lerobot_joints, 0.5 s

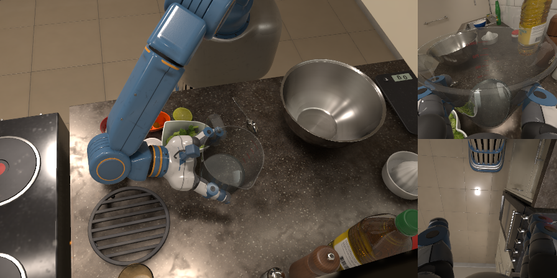R joints -32 34 0 89 -18 69 -49, 447 30 261, 0 0 -100, 0 100 0, 115, tips 0 -72 116, 15 70 117, -15 70 117. L joints 56 42 9 78 118 -106 52, 169 606 144, -92 5 -39, 12 98 -17, 105, tips 0 66 118, 15 -62 118, -16 -59 118. Torso joints 252. Camera 283 901 752, -16 -50 -85, -97 22 5
{"right_j1.pos": -32.2, "right_j2.pos": 33.7, "right_j3.pos": 0.1, "right_j4.pos": 89.1, "right_j5.pos": -18.1, "right_j6.pos": 69.3, "right_j7.pos": -49.5, "right_grip.pos": 100, "right_thumb_x.pos": 0.0, "right_thumb_y.pos": -71.6, "right_thumb_z.pos": 115.8, "right_index_x.pos": 15.3, "right_index_y.pos": 70.4, "right_index_z.pos": 117.4, "right_middle_x.pos": -15.3, "right_middle_y.pos": 70.4, "right_middle_z.pos": 117.4, "left_j1.pos": 56.2, "left_j2.pos": 42.2, "left_j3.pos": 9.2, "left_j4.pos": 78.2, "left_j5.pos": 118.3, "left_j6.pos": -105.8, "left_j7.pos": 51.9, "left_grip.pos": 91, "left_thumb_x.pos": 0.0, "left_thumb_y.pos": 66.3, "left_thumb_z.pos": 118.3, "left_index_x.pos": 14.7, "left_index_y.pos": -62.3, "left_index_z.pos": 117.6, "left_middle_x.pos": -15.8, "left_middle_y.pos": -59.4, "left_middle_z.pos": 117.7, "t1.pos": 252.3}

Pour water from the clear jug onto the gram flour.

{"right_j1.pos": -32.2, "right_j2.pos": 33.6, "right_j3.pos": 0.1, "right_j4.pos": 89.0, "right_j5.pos": -18.1, "right_j6.pos": 69.5, "right_j7.pos": -49.5, "right_grip.pos": 100, "right_thumb_x.pos": 0.0, "right_thumb_y.pos": -71.6, "right_thumb_z.pos": 115.8, "right_index_x.pos": 15.3, "right_index_y.pos": 70.4, "right_index_z.pos": 117.4, "right_middle_x.pos": -15.3, "right_middle_y.pos": 70.4, "right_middle_z.pos": 117.4, "left_j1.pos": 41.2, "left_j2.pos": 38.4, "left_j3.pos": 7.7, "left_j4.pos": 86.8, "left_j5.pos": 123.8, "left_j6.pos": -106.9, "left_j7.pos": 43.0, "left_grip.pos": 78, "left_thumb_x.pos": 0.0, "left_thumb_y.pos": 45.7, "left_thumb_z.pos": 123.5, "left_index_x.pos": 14.8, "left_index_y.pos": -37.6, "left_index_z.pos": 119.5, "left_middle_x.pos": -14.5, "left_middle_y.pos": -36.6, "left_middle_z.pos": 118.6, "t1.pos": 250.5}
